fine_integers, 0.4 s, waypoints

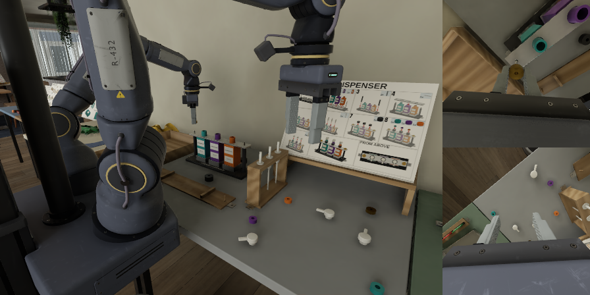R 272 -449 312, 0 0 -100, 50 87 0, 58. L 574 159 188, 0 0 -100, -71 -71 0, 25. Base. Camera -163 -608 444, 72 60 -35, 63 -77 -2
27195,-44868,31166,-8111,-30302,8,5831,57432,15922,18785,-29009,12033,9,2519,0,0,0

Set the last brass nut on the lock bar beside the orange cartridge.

27205,-44940,31158,-7940,-30354,-60,5831,57253,16007,16715,-28995,12058,5,1418,11,-7,-4
